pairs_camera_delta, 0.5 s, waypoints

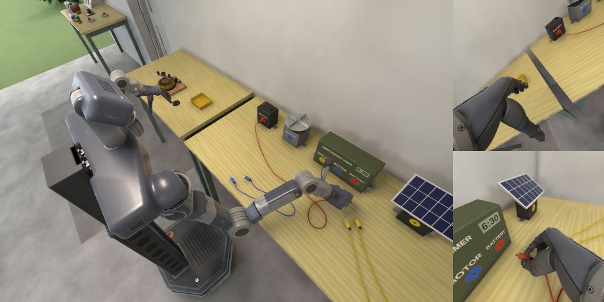R 484 176 909, 50 11 86, 74 46 -49, 2, tips 16 35 124, 16 59 125, 6 45 63, -10 43 56, -22 42 51. L -348 -237 1150, 12 63 77, -78 53 -31, 96, tips 15 12 123, 21 -106 124, 4 -106 125, -13 -107 122, -28 -104 102. Base. Camera 925, -12 -63 -77

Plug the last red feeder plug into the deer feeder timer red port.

R: position x=+37 y=-23 z=+21 rotation rx=+1.4 ry=+7.1 rz=+8.8 grip=-2 thumb thumb_x=+1 thumb_y=+7 thumb_z=-2 index index_x=+1 index_y=-7 index_z=-2 middle middle_x=+0 middle_y=+0 middle_z=+0 ring ring_x=+0 ring_y=-1 ring_z=+0 little little_x=+0 little_y=+0 little_z=+0 | L: position x=+0 y=+0 z=-1 rotation rx=+0.1 ry=+0.1 rz=-0.1 | base forward=+0 left=+0 turn_left=+0.0
